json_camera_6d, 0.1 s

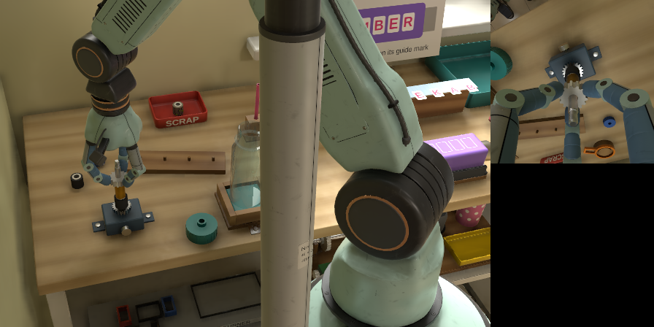R -222 20 1126, -5 75 66, -80 -42 42, 24, tips 0 -19 146, 18 10 146, -17 10 146. Base. Camera 889, 5 -75 -66
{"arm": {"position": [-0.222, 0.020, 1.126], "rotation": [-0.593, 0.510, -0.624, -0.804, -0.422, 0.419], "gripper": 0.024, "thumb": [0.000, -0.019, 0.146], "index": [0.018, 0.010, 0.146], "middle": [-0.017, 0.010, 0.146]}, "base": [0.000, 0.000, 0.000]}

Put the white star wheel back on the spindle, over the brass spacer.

{"arm": {"position": [-0.222, 0.019, 1.126], "rotation": [-0.593, 0.509, -0.624, -0.804, -0.423, 0.418], "gripper": 0.009, "thumb": [0.000, -0.012, 0.143], "index": [0.010, 0.006, 0.143], "middle": [-0.009, 0.005, 0.142]}, "base": [0.000, 0.000, 0.000]}
